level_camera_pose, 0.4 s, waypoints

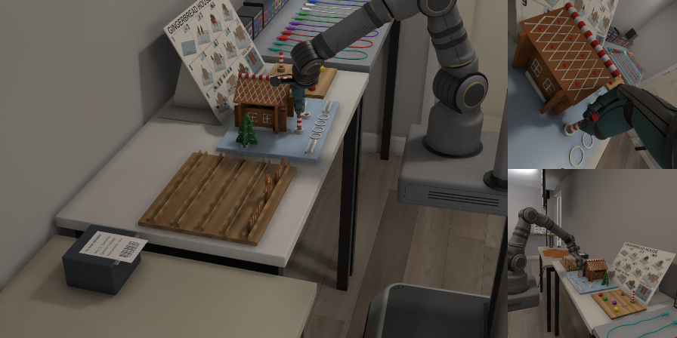R 99 813 1676, 0 100 2, 1 -2 100, 4, tips 13 30 104, 18 48 105, 3 47 105. Base. Camera 1734, -1 51 86, 100 2 0
R525703669500600502501498600004t500500500i500500500m500500500 B500500500

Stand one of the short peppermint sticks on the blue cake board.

R525707669500600502501498600000t502507498i500495499m500498499
